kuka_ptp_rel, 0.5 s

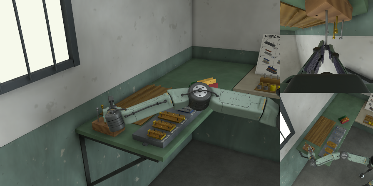R joints -11 104 -123 46 47 -91 -77, 991 179 147, 69 -69 -22, 71 71 0, 11. Torso joints 617. Base. Camera 94 1171 768, 54 -75 -38, -82 -56 -6

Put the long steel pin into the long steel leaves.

PTP_REL {A1 3.04, A2 4.69, A3 3.48, A4 4.27, A5 1.11, A6 -1.74, A7 -0.72}
GRIP(7.1)
